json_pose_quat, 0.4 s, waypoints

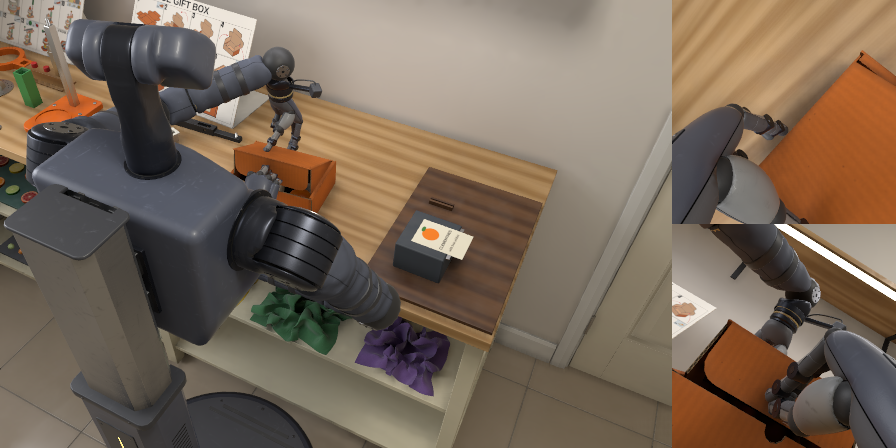R 454 83 900, 90 23 -37, 35 9 93, 0, tips 14 39 125, 23 46 124, 6 47 123, -10 42 57, -22 41 52. L 574 111 893, -55 8 -83, -83 8 55, 96, tips 14 13 123, 25 -101 126, 6 -106 125, -10 -40 66, -22 -39 60. Base. Camera -452 -531 1815, 65 31 -70, 45 -89 2
{"right": {"position": [0.454, 0.083, 0.900], "rotation": [0.345, 0.509, 0.651, 0.445], "gripper": 0.000, "thumb": [0.014, 0.039, 0.125], "index": [0.023, 0.046, 0.124], "middle": [0.006, 0.047, 0.123], "ring": [-0.010, 0.042, 0.057], "little": [-0.022, 0.041, 0.052]}, "left": {"position": [0.574, 0.111, 0.893], "rotation": [0.184, 0.640, -0.712, -0.222], "gripper": 0.096, "thumb": [0.014, 0.013, 0.123], "index": [0.025, -0.101, 0.126], "middle": [0.006, -0.106, 0.125], "ring": [-0.010, -0.040, 0.066], "little": [-0.022, -0.039, 0.060]}, "base": [0.000, 0.000, 0.000]}

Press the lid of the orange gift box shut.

{"right": {"position": [0.439, 0.084, 0.902], "rotation": [0.346, 0.508, 0.651, 0.446], "thumb": [0.015, 0.043, 0.123], "index": [0.023, 0.049, 0.125], "middle": [0.006, 0.049, 0.125], "ring": [-0.010, 0.041, 0.060], "little": [-0.021, 0.041, 0.053]}, "left": {"position": [0.571, 0.112, 0.885], "rotation": [0.127, 0.666, -0.715, -0.172], "thumb": [0.016, 0.012, 0.123], "index": [0.024, -0.105, 0.124], "ring": [-0.010, -0.041, 0.065], "little": [-0.021, -0.039, 0.059]}}
